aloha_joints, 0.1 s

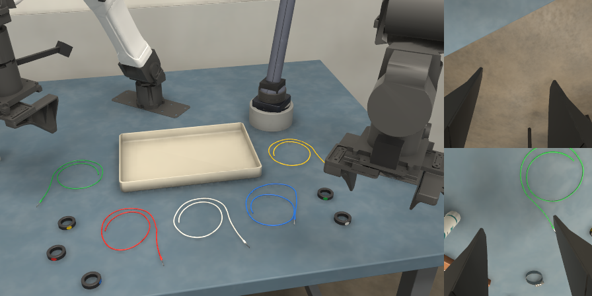R joints 1 28 72 83 91 -1, 398 -297 115, -5 -2 -100, -4 100 -2, 75. L joints -4 13 80 82 88 -3, 366 320 160, 9 -3 -100, -2 100 -3, 75. Camera 913 386 553, -73 -42 -54, -49 87 -1
[-0.077, 0.233, 1.397, 1.423, 1.534, -0.055, 1.00, 0.019, 0.480, 1.258, 1.449, 1.587, -0.024, 1.00]

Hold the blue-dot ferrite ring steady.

[-0.077, 0.233, 1.397, 1.423, 1.534, -0.055, 0.94, 0.019, 0.480, 1.258, 1.449, 1.587, -0.024, 1.00]
